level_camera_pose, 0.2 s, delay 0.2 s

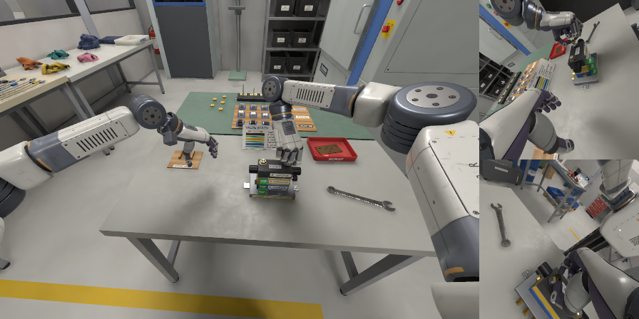R 155 399 422, 0 100 0, 29 0 -96, 5, tips 17 33 106, 19 60 108, 6 44 65, -10 42 58, -21 41 53. L -125 404 439, 0 100 0, -85 1 -53, 71, tips 15 -4 125, 21 -89 126, 4 -89 126, -12 -90 122, -28 -92 108. Base. Head -2 43. Camera 533, 0 68 73, 100 0 0
R539600355500600500529500404005t500500500i500500500m500500500r500500500l500500500 L469601360500600500415501447071t500500500i500500500m500500500r500500500l500500500 B500500500 E500500

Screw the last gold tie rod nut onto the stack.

R539601355500600499528499404000t501504498i501494497m500501498r500501498l500501498 L469601360500600500415500447071
